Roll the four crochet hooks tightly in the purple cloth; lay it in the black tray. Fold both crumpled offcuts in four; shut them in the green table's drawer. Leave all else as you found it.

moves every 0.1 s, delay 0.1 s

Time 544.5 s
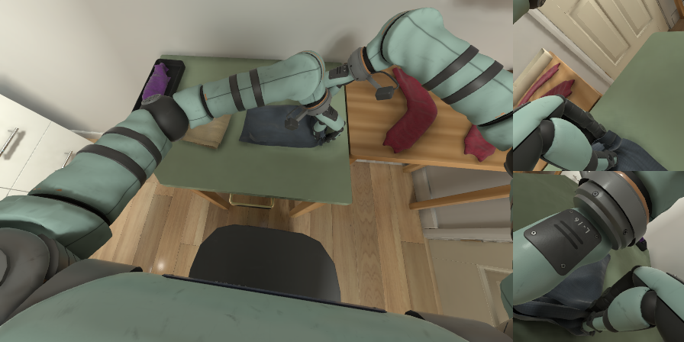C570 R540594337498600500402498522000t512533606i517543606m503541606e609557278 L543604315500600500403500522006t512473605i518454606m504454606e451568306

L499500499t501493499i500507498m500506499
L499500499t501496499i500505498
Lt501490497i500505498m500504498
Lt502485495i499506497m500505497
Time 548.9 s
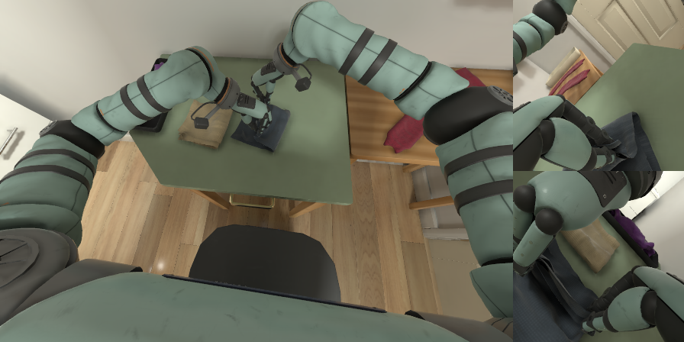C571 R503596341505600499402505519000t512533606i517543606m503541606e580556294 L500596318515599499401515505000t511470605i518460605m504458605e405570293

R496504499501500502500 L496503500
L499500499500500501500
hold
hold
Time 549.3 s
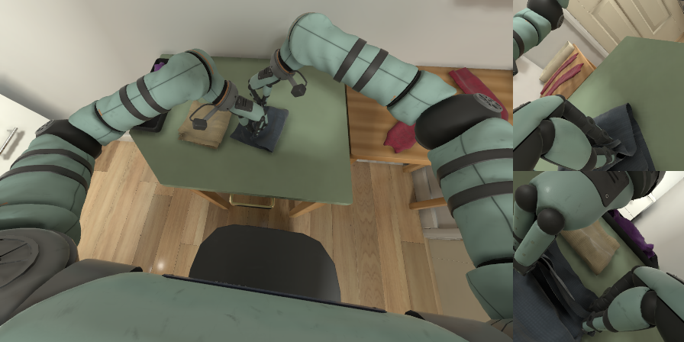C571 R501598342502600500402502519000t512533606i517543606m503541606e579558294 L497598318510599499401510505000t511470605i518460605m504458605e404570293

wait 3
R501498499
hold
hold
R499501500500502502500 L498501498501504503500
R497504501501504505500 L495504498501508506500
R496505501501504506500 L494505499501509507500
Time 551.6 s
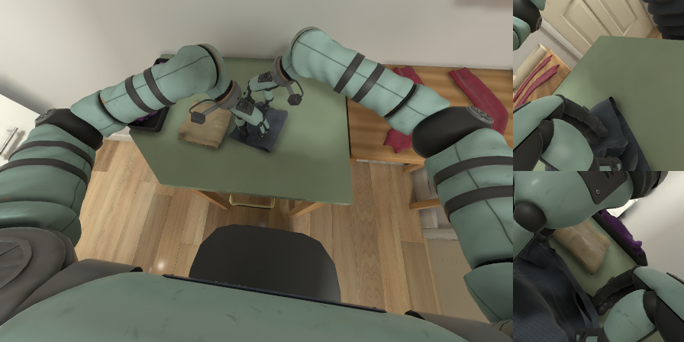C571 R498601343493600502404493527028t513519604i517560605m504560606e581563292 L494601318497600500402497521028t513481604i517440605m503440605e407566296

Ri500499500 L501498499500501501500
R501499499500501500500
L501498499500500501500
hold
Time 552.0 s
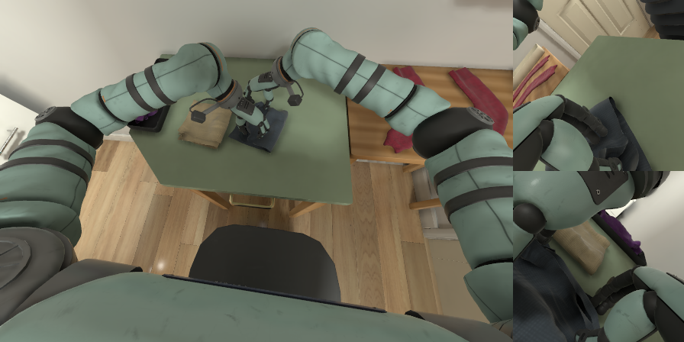C571 R498601342492600502404492529028t513519604i517560605m504560606e581563291 L494601318496600501403496522028t513481604i517440605m503440605e408565297

hold
hold
R503500495501499504500 L500499499501499504500
R505501491502498507500 L499499500502498507500
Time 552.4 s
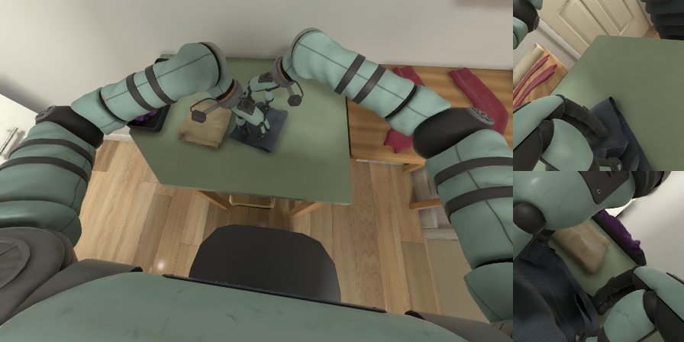C571 R498601342491600502405491529028t513519604i517559605m504560606e582563291 L494601318495600501403495522028t513481604i517440605m503440605e408565297

R507501490503498508500 L500498501502498508500
R507502491503498507500 L499497502502498508500
R504501494501498505500 L494497503502499507500
R501500497500499502500 L489499503502500507500
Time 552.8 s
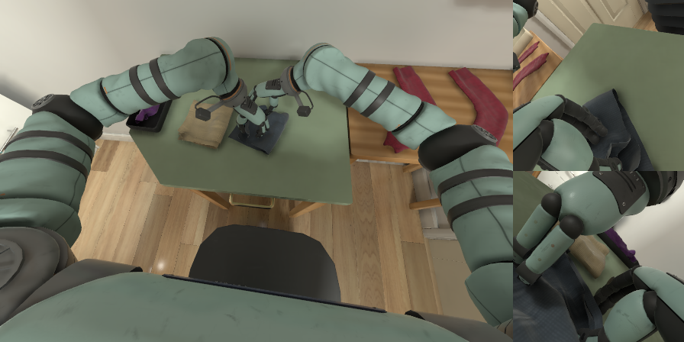C571 R501602339481598506405480525026t512520604i517559605m504560606e587569287 L493601319483598503403482519028t513481604i517440605m503440605e410561300

R500500499500500501500 L486499504501500507500
L485499504501500507500
R500500499500500501500t501498501 L486499504501500506500
Rt501497501 L485498505501500505500
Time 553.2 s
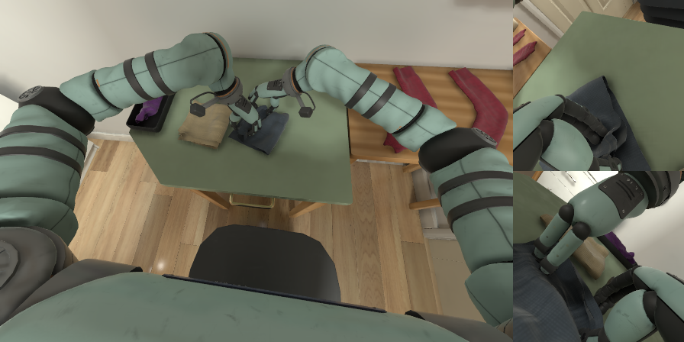C571 R501602339479598505406478525026t512520604i517559605m504560606e588569286 L486601321473596505406472518028t513481604i517440605m503440605e409557301

R500500499501500501500t502497501 L485498505501500504500
R500500499 L486499505501500504500
R500500499500500501500t502497500 L491501503501500503500
Rt502496500 L497502500
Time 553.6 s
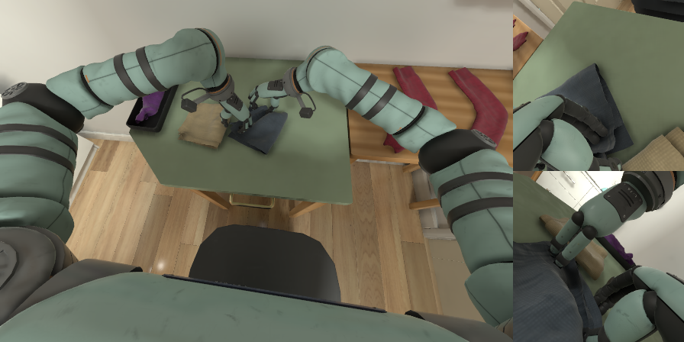C571 R501602339478597506406477524027t512520605i517559605m504560606e588570286 L480601324467594506407467518028t513481604i517440605m503440605e407555300

R499497499500500503500
R496494500501500504500 Li501500500
R490495502
R485497504t499500500
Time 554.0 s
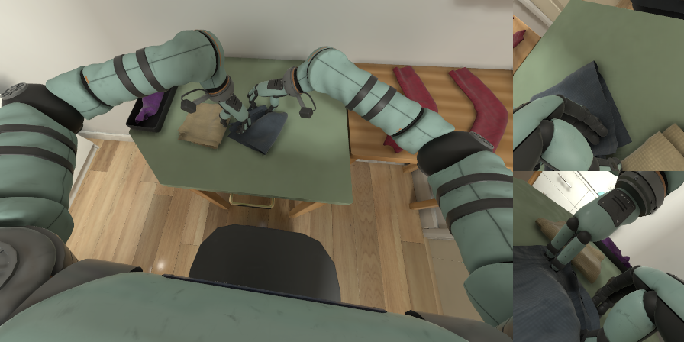C571 R499601339474596507407473524030t514517604i517559605m504560606e588571285 L480602324467594506408466518028t513481604i518441605m503440605e406555300

R483499504t499502500
R482499504 Lm501500500
R482499504
R483499504
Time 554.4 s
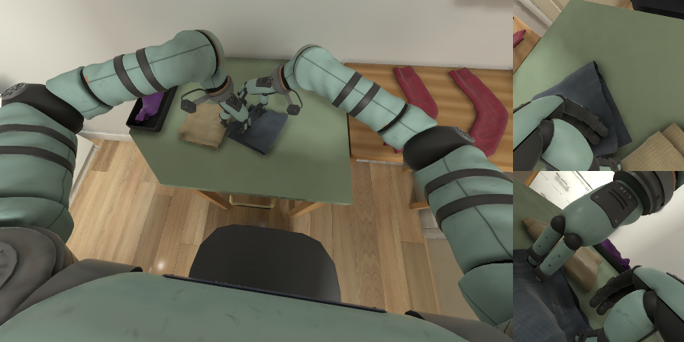C571 R492601342474596507407473524029t513518604i517559605m504560606e582571288 L480602324467594506408466518028t513481604i518441605m504440605e406555300

R483499504
R484498504 L500498499
R489492502 L500493499500500499500m500500501
R495487500 L499486498500500498500i499500500
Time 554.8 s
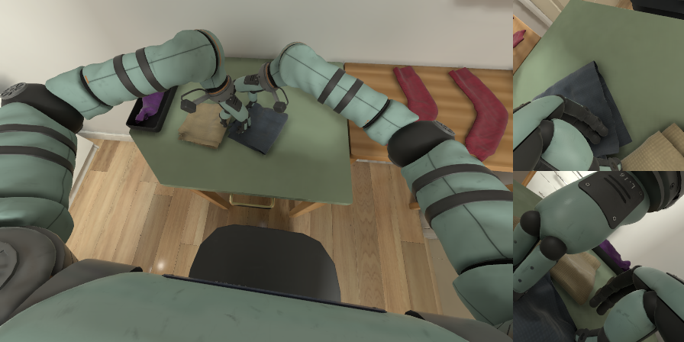C571 R485601344474596506407473524028t513519604i517559605m504560606e574570290 L480601324467594506408466518028t513481604i518441605m504441605e406555300

R498485499 L499483498500500498500m499500500
R499486499 L499484498499500498500
R500491499 L499490498
L500496499
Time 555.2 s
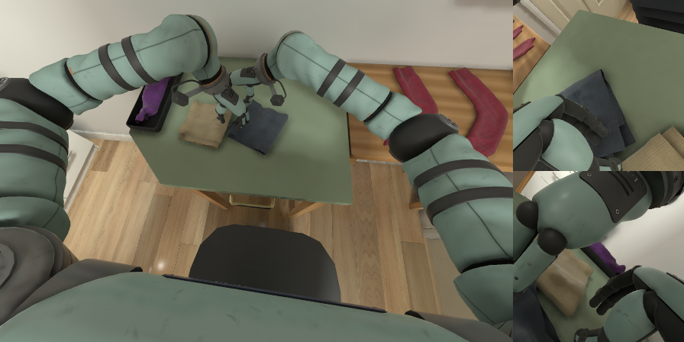C571 R483596344474596507407473524028t513519604i517559605m504560606e573567292 L479595323470595505407469518028t513481604i517441605m503441605e404552300

hold
R500498498 Li501500500
hold
R503496497 L499496498500499500500
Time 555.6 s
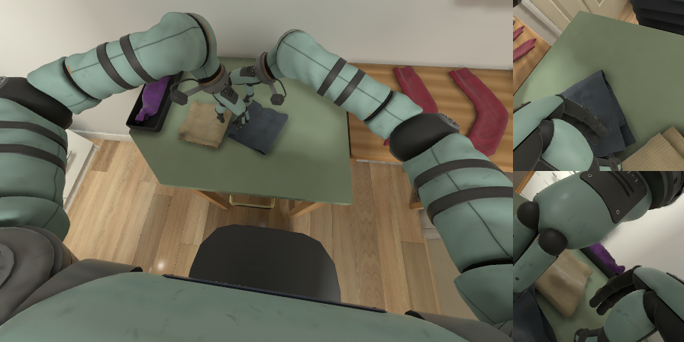C571 R483595344474596507407473524028t513519604i517559605m504560606e574567292 L479595323470595505407469518028t513481604i518441605m503440605e404551300

R517488493500501499500 L496488492500494496500
R531479487499502497500e531485497 L492480486500489492500
R537475483499502495500 L491476484500487490500e475495482
R538474482498501495500 L490475483500487490500e475494481
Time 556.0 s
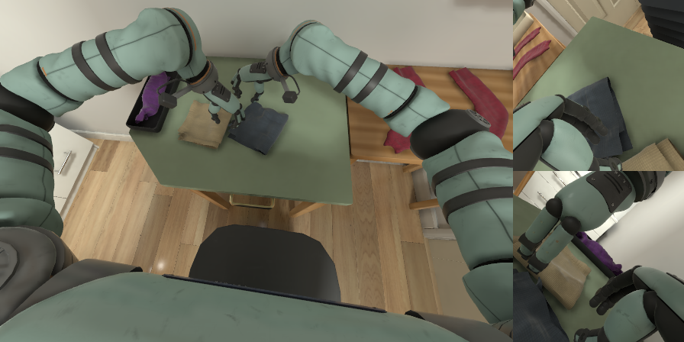C571 R492590340477597507407476526028t513519604i517559605m504560606e581564291 L477590319477597503403477507028t513481604i518441605m503440605e399549296

R538475483498501496500 L490476483499486490500
R535476485498501496500 L491478486499487491500
R522484490 L495486491499492495500
R508494496 L498495496
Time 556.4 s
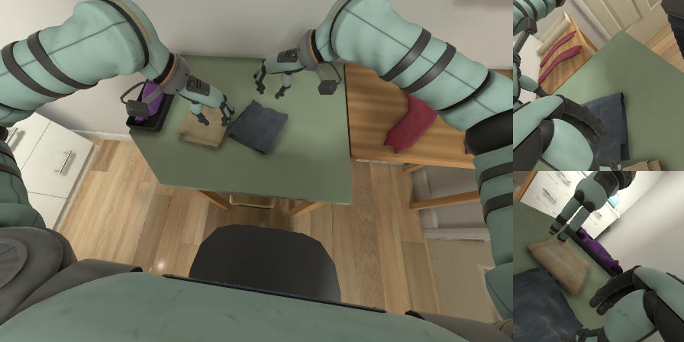C571 R507580334483598506406482528028t513519604i517559605m504560606e596555288 L473580313491600500401491488028t513481604i518441605m503440605e388545287

hold
hold
hold
R501498498
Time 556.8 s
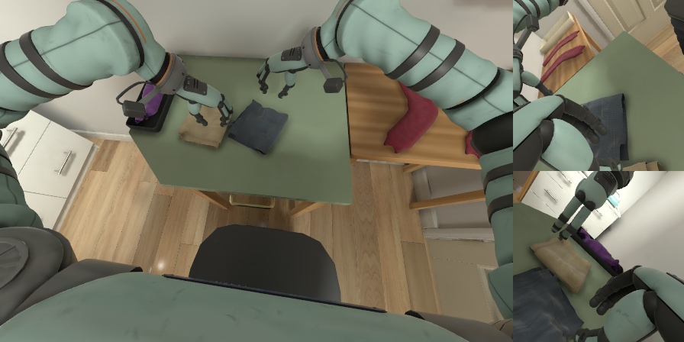C571 R508580334483598505406482528028t513519604i517559605m504560606e597554287 L473580313491600498401491488028t513481604i518441605m503440605e387544286

hold
R501498498
hold
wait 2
B494500500
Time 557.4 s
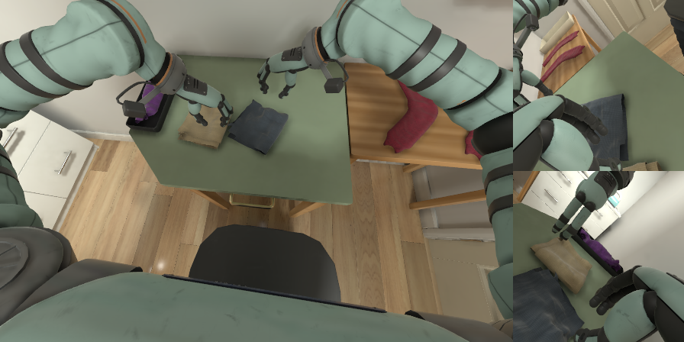C571 R508579334483598505406482528028t513519604i517559605m504560606e598554287 L473580313491600498401491488028t513481604i518441605m503440605e387544286

B484500500
B472500500
B462500501
B453500501
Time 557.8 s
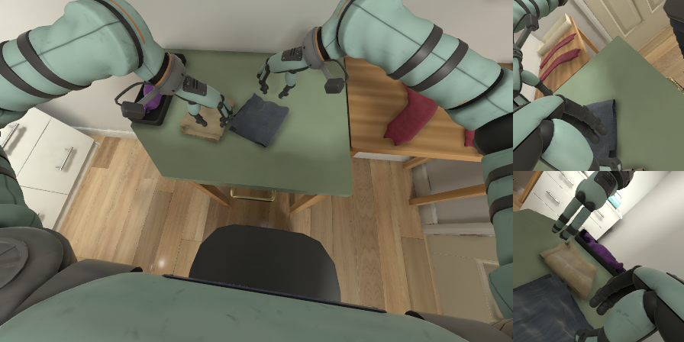C571 R508579333483598505406483528028t513519604i517559605m504560606e598553288 L473580312491600498401491488028t513481604i518441605m503440605e387543286

B446500500
B440500500
B436500501
B435500501
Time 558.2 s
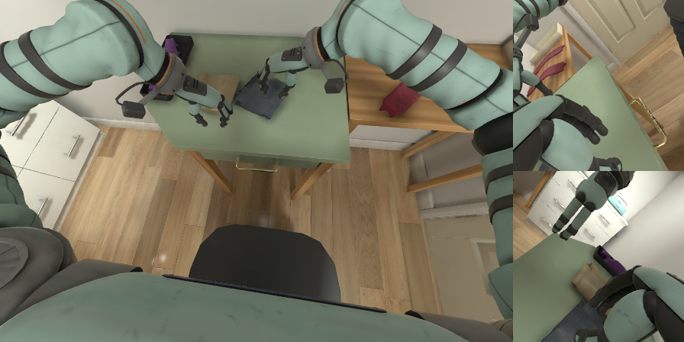C571 R508579333483598505406482528028t513519604i517559605m504560606e598554290 L473580312491600498401491488028t513481604i518441605m503440605e387544289

B435500501
B438500501
B443500500
B450500500
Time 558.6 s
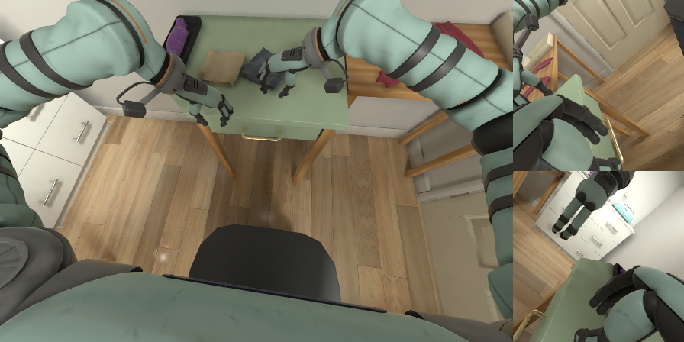C570 R508579334483598505406482528028t513519604i517559605m504560606e598554291 L473580313491600499401491488028t513481604i518441605m503440605e387544290

B457500501
B467500501
B478500500
B490500500
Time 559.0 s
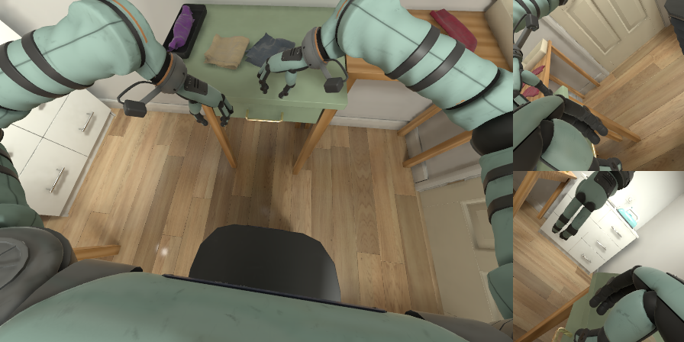C570 R508579335483598505406482528028t513519604i517559605m504560606e598554290 L473580314491600499401491488028t513481604i518441605m503440605e387544289

hold
hold
hold
hold
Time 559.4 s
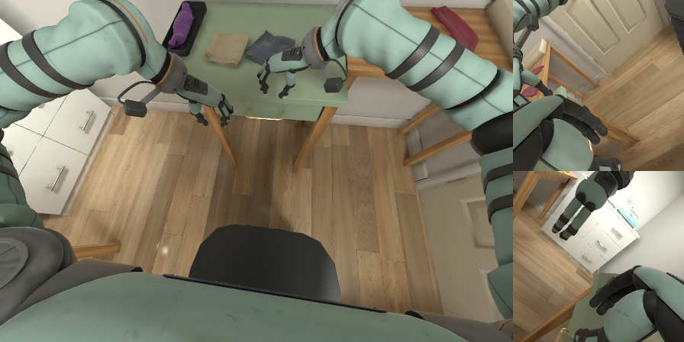C571 R508580334483598505406483528028t513519604i517559605m504560606e597554287 L473580313491600498401491488028t513481604i518441605m503440605e387544285

hold
hold
hold
R506499499500501499500 L503504503502495496500t500502500i500498500m500498500
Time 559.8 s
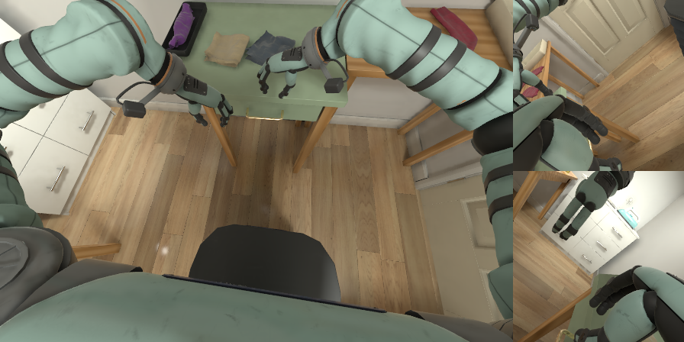C570 R508579334483598505406482528028t513519604i517559605m504560606e598554287 L473580313491600499401491488028t513481604i518441605m503440605e387544286

R512497498500502499500 L506508506504489492500
R514497497499502499500 L508510507504487490500
R514497497499502499500 L508511507504487490500
R514498498500503498500 L508511507505487491500
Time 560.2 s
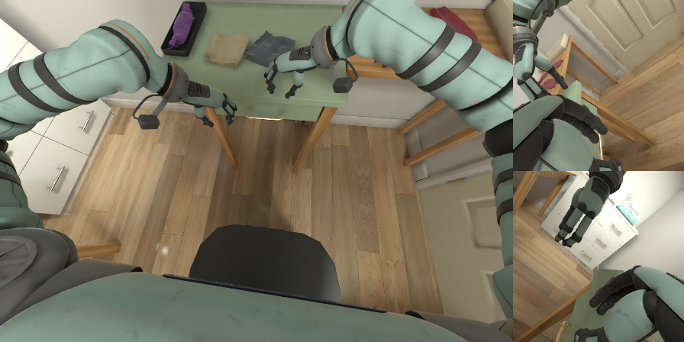C571 R513579333485599505406484531028t513519604i517559605m504560606e601553286 L476584316503600503404503472032t513483604i518439605m503439605e385548283

R514498499500503498500 L507510507505487491500
R514498498499502499500 L508510506505487490500
R514497498499502499500 L508511506505487490500
R514497498499503498500 L508511507505487490500
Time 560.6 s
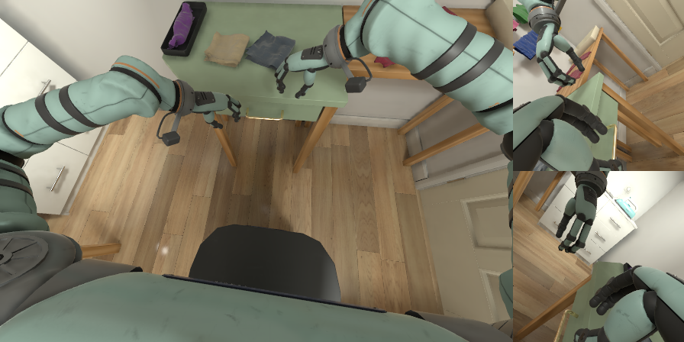C571 R519579333487599505407486535028t513519604i517559605m504560606e605552283 L479589320515598512413519455032t513483604i518439605m503439605e384556279

R514498498 L507511507505487491500
R514498498500502499500 L508510507505487491500
R514498498500503498500 L508511507505487491500
R512498499499503498500 L509513508507487492500
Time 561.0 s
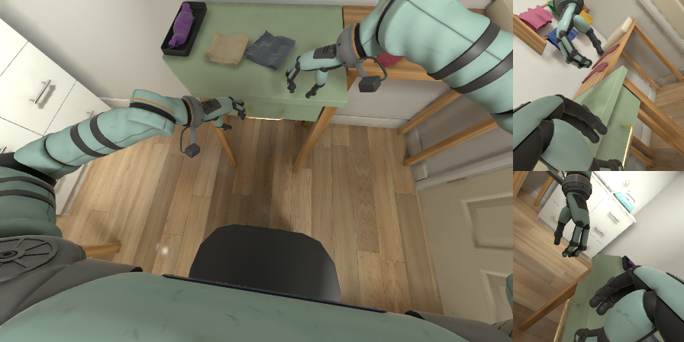C571 R525578333489599504408489538028t513519604i517559605m504560606e609550280 L483595324526594522427534441032t513483604i518439605m503439605e386569275

R509499500499502499500 L510516509509486493500
R508499500500502499500 L510517510510486494500
R509499500500503499500 L510517510510487495500
R509500500499503499500 L510517510510487495500
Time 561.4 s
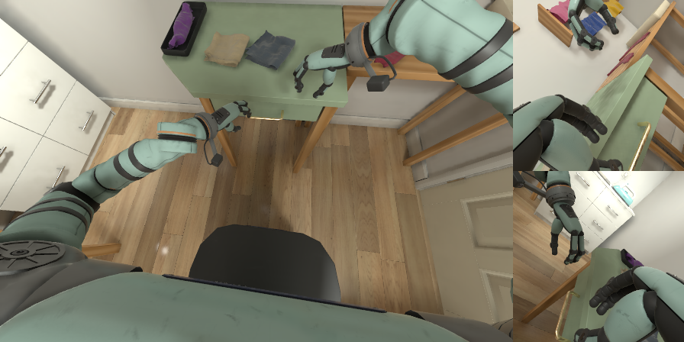C571 R530578333492600504410491542028t513519604i517559605m504560606e611549279 L487602329529587539444549433032t513483604i518439605m503439605e394589266

R508500499499503499500 L511517510510487495500
R508500499500503499500 L511517510510486495500
R509499500500502499500 L511517510510486494500
R509499500499502499500 L511517510510487494500
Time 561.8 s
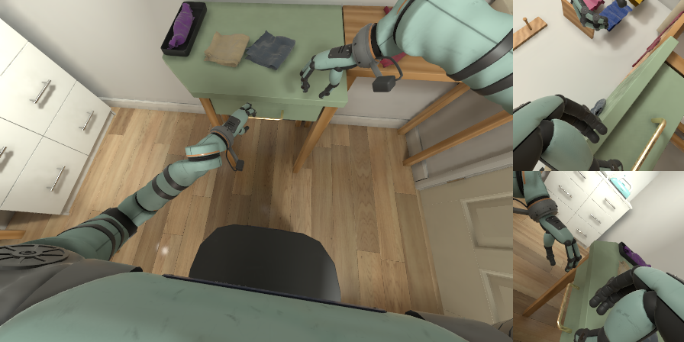C571 R533579333493600504412492546028t513519604i517559605m504560606e613548277 L492610334526578557463562431032t513483604i518439605m503438605e409606254

R508500500499503499500 L511517510510487495500
R508500500500503499500 L511517510510487495500e549515474
R508499500500502499500 L511516509509488495500e545510480
L507509504506492498500e528504490
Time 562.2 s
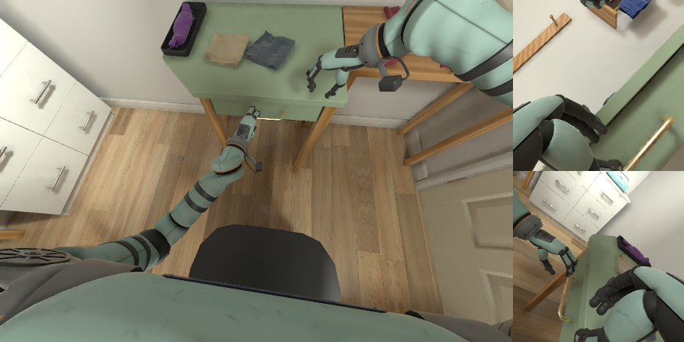C570 R537579334495600503413494549028t513519604i517559605m504560606e614547275 L496617340520567572482574436032t513483604i518439605m503438605e429615241

L503502500e510501498
L500499500e502500501
R499499499
L499499500
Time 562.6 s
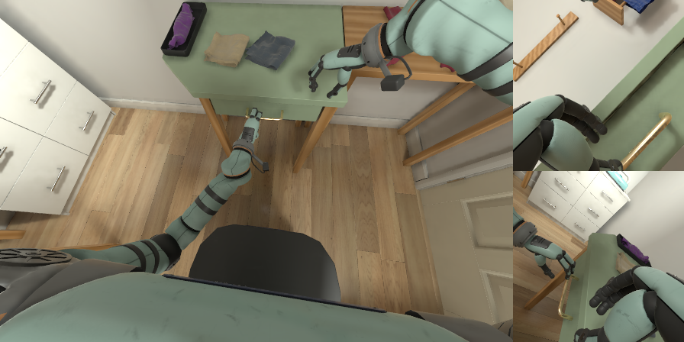C570 R538579334495600503413494550028t513519604i517559605m504560606e615547275 L497619341517564575486577437032t513483604i518439605m503438605e436616238

L500503504501500499500e498499508
L501507509503500499500e496498514
L502509510504501499500e496498516
L502509510504501499500e496498517
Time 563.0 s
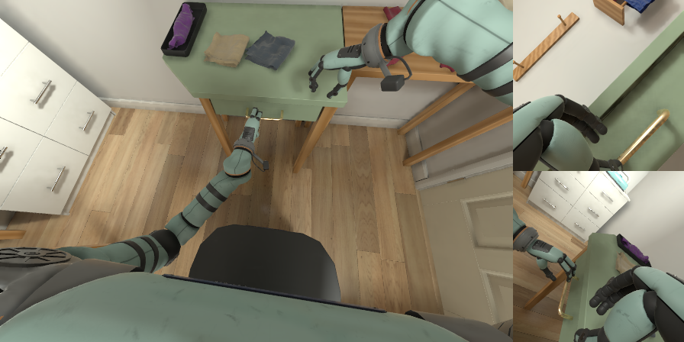C570 R538580334495600503413494550028t513519604i517559605m504560606e615547275 L498622343518562577486579440032t513483604i518439605m503438605e435616241

L501510511504500499500e496497519
L501509511503500499500e497496520
L501507508502500499500e499497515
L501505506
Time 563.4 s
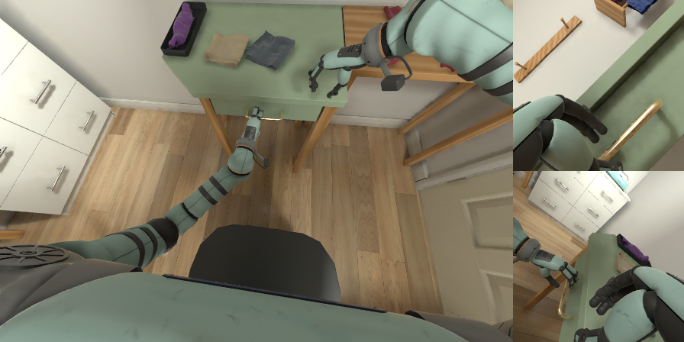C571 R538579334495600503413494550028t513519604i517559605m504560606e615547275 L498626348519558580487582444032t513483604i518439605m503438605e433614248

L500504505
L500504505
L500504505
L500503505
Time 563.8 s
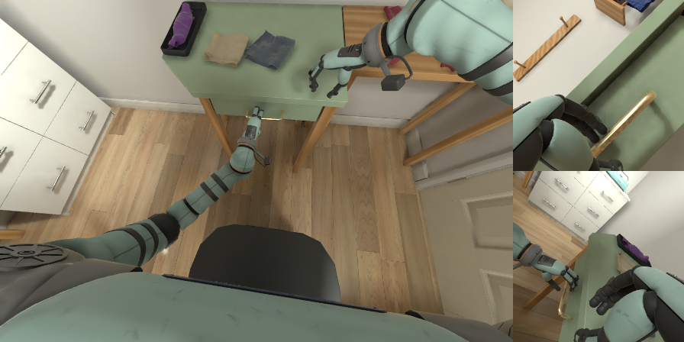C571 R538579334495600503413494550028t513519604i517559605m504560606e615547275 L499629351519557580487582444032t513483604i518439605m503438605e434614251

L500502503
hold
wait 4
L498498499
hold
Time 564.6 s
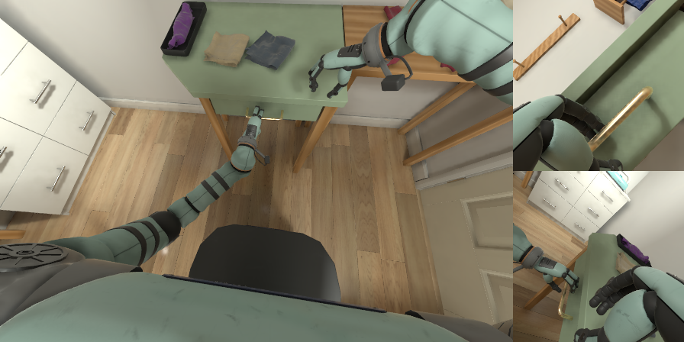C571 R538579334495600503413494550028t513519604i517559605m504560606e615547275 L499630352519557580487582444032t513483604i518439605m503438605e435613253

hold
hold
Lt500495500i500505500m500505500
hold
Lm500505500
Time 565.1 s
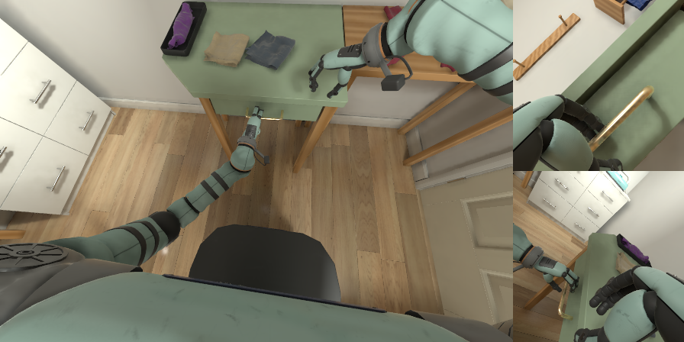C571 R538579334495600503413494550028t513519604i517559605m504560606e615547275 L499630352519557580487582444028t513481604i518441605m503441605e434613253

Lt500497500i500505500m500505500
Lt500497500i500505500m500505500
Li500505500m500505500
Lt500497500i500505500m500505500
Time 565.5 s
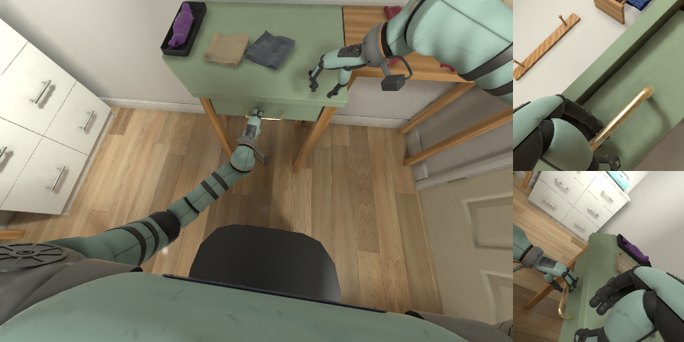C571 R538579334495600503413494550028t513519604i517559605m504560606e615547275 L499630352519557580487582444018t513477604i518447605m503447605e434613253

Lt500497500i500505500m500505500
Lt500497500i500505500m500505500
Lt500497500i500505500m500506500
Lt500496500i500505500m500506500
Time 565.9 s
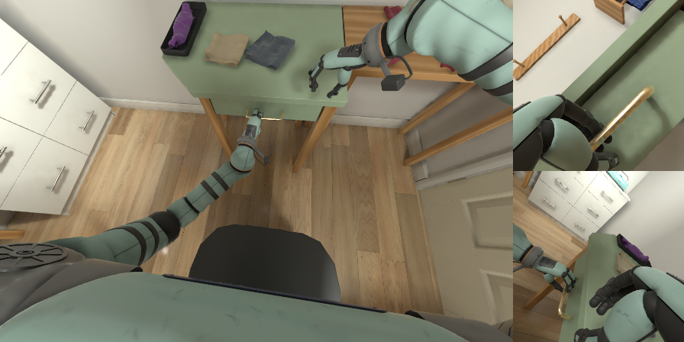C571 R538579334495600503413494550028t513519604i517559605m504560606e615547275 L499630352519557580487582444009t513474604i518452606m503453606e434613253

Li499501500
Lt500496500
Lt500496500
Lt500496500i500501499
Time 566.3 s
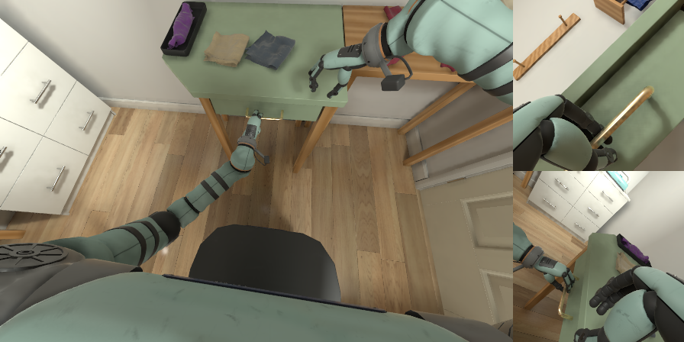C571 R538579334495600503413494550028t513519604i517559605m504560606e615547275 L499630352519557580487582444002t513470604i518453606m503458606e434613253

Lt499496500
Lt499496500
Lt500498500i500501500m500501500
Lt501495498i500505498m501503498
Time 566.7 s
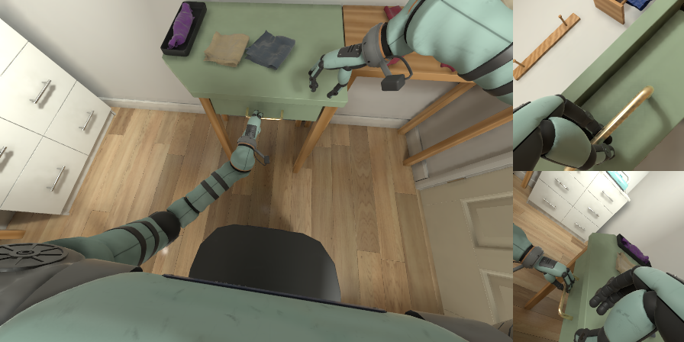C571 R538579334495600503413494550028t513519604i517559605m504560606e615547275 L499630352519557580487582444000t513465604i518453605m503458606e434613253

Lt502488494i499510496m501506497
Lt502481490i499515493m501508495
Lt502481490i499515493
hold
L500498499t502484492
hold
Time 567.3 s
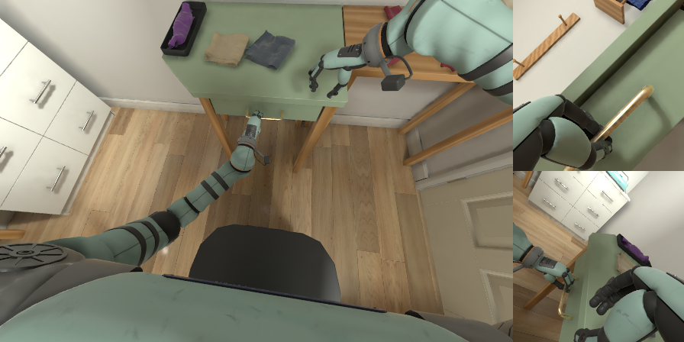C571 R538579334495600503413494550028t513519604i517559605m504560606e615547275 L499630352519558580487582444000t513461602i516455605m505462603e434613253

hold
L499498497
L499498494
L499499492
L499499491
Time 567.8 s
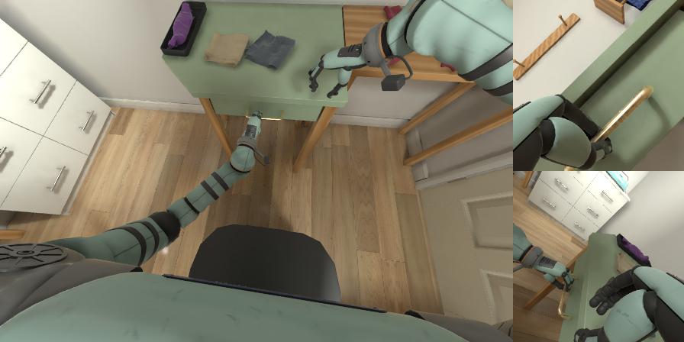C571 R538579334495600503413494550028t513519604i517559605m504560606e615547275 L499630352519557580487582444000t513461602i515454605m505461603e434613252

L498499490
L498499489
L498498484498500501500
L497498479496500502500
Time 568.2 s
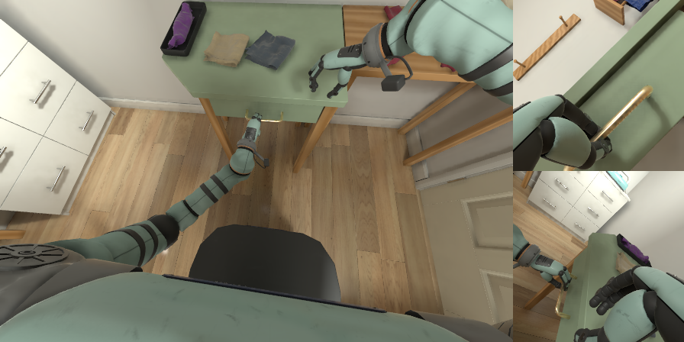C571 R538579334495600503413494550028t513519604i517559605m504560606e615547274 L498630349519558580487582444000t514460602i515454605m505461604e434614250

L497498476495500501500
L497498476494500501500
L497499475493500502500
L496499474492500502500
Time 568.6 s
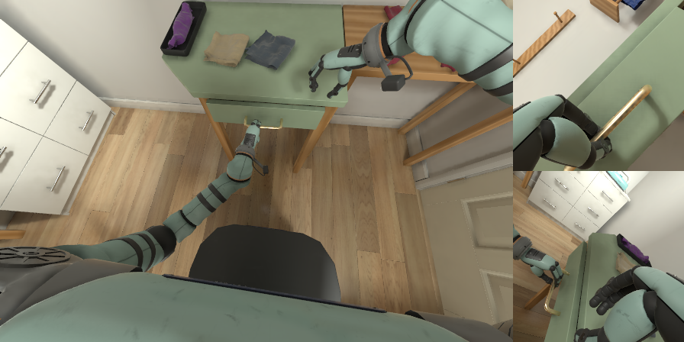C571 R538579334495600503413494550028t513519604i517559605m504560606e615547274 L497630341518564575486577438000t514460602i515454605m505461604e432615242

L496498473492500502500e492500486
L497499473491500502500e492499488
L497499474491500502500m499507497
L497499474491500502500
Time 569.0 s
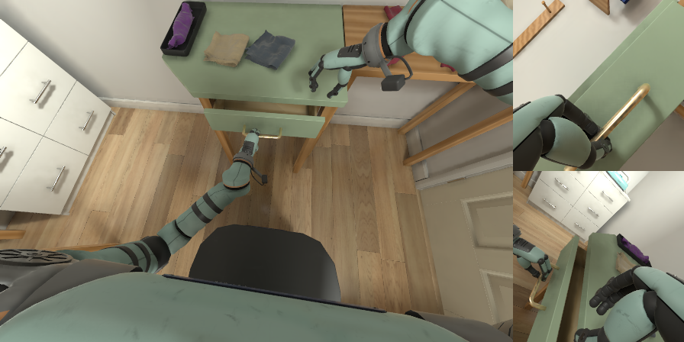C571 R538579334495600503413494550028t513519604i517559605m504560606e615547275 L496631331515574566484568428000t514460602i515453605m505460604e429615236

L496499473491500503500
L496498473490500503500t503485492i502517493m502505497
L496499474489500503500
L497499474489500503500m502506497
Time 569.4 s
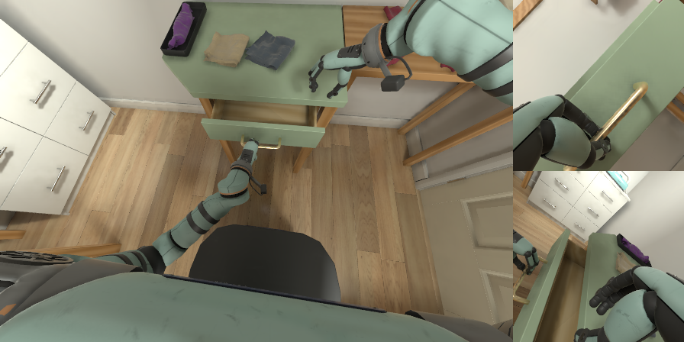C571 R538580334495600503413494550028t513519604i517559605m504560606e615547275 L495631321513583555482556419000t513459602i515453605m502461604e428615230

L497498474490501503500e500499489
L497498475490501502500m500507496e500499490
L498498478491500502500e503500491
L499498482493500502500m499508495
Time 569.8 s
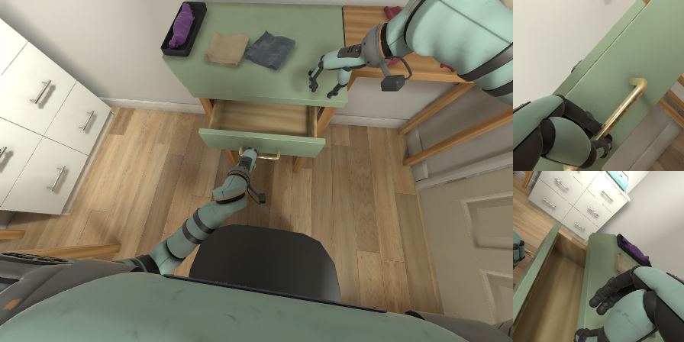C571 R538579334495600503413494550028t513519604i517559605m504560606e615547275 L494631311510591541479542412000t515459602i518453605m506461604e428615225

L499498485494500502500i498517493
L499498485494500502500m499507496e500500499
L499498485494501501500m501504498e497499502
L499498486495501501500i495515493e498500501
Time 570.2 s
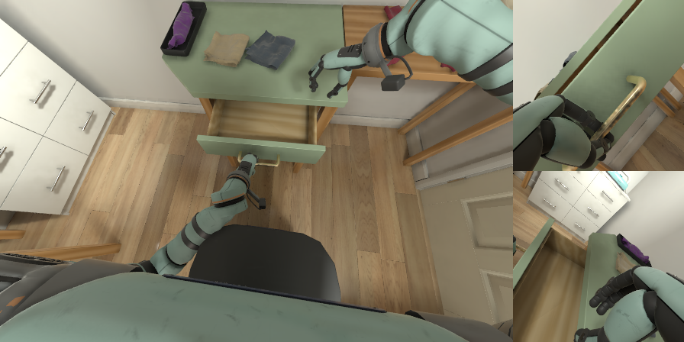C571 R538579334495600503413494550028t513519604i517559605m504560606e615547275 L493631305507595532479532408000t514458601i521454605m503463603e429615222

L500498490497500501500
Lm500504498
L501498496
hold
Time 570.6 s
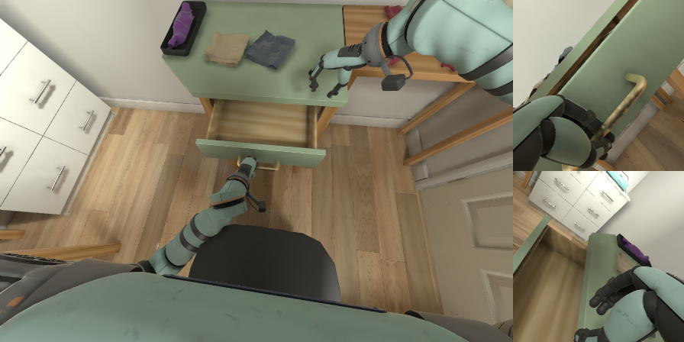C571 R538579334495600503413494550028t513519604i517559605m504560606e615547275 L493631302506596527479528406000t515458601i521454605m505463603e430615222

L501498495500501500500
L501498494
L500498493499501501500
L500498493
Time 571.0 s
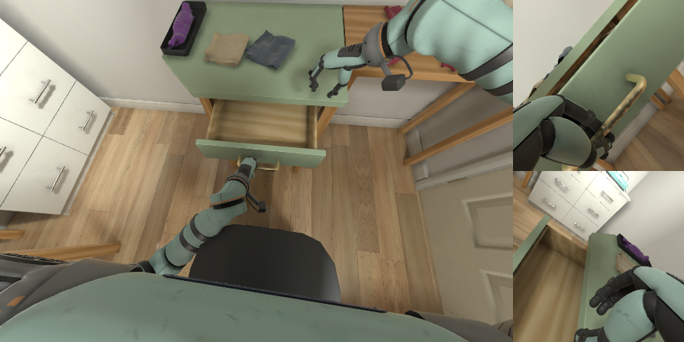C571 R538579334495600503413494550028t513519604i517559605m504560606e615547274 L493631301506596527479527406000t515458601i521454605m506463603e430615221

L500498493499501500500
L500498492498500500500e498499502
L500498492i495516492e497499504
hold
